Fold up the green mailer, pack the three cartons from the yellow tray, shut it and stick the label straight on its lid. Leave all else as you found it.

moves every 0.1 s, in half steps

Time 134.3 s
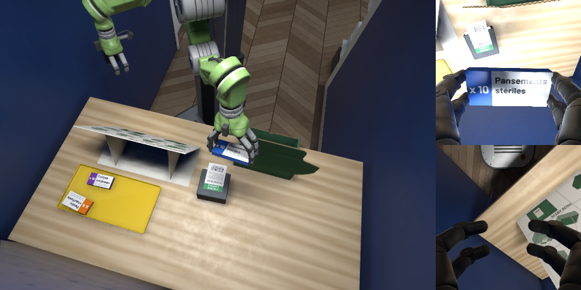C564 R407706437494599487559493419050t518467632i518533632m482533632r482467632e439665511 L520680338509595470591480463112t519565648i518436648m482436647r482564647e491666413

B439487536
B442488535
B446489532
Li500525503r500472503 B453491528
B463493522
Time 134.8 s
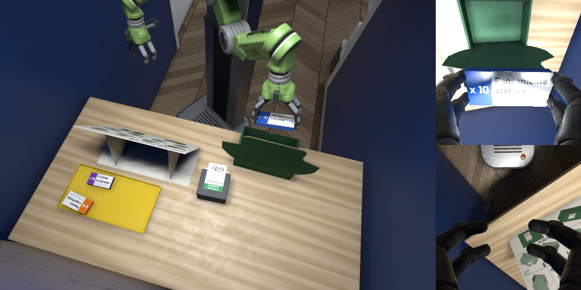C564 R429706451496599487568493427050t518467632i518533632m482533632r482467632e454665527 L553680365512595471594479473112t519565648i518436648m482436647r482564647e518666437

B474496515
B486498508
hold
hold
hold
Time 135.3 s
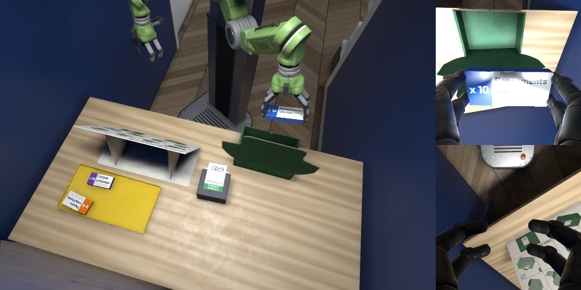C564 R433706453496599487569493428050t518467632i518533632m482533632r482467632e457666531 L558680370513595471595479475112t519565648i518436648m482436647r482564647e524666443

hold
R503498506
hold
hold
hold
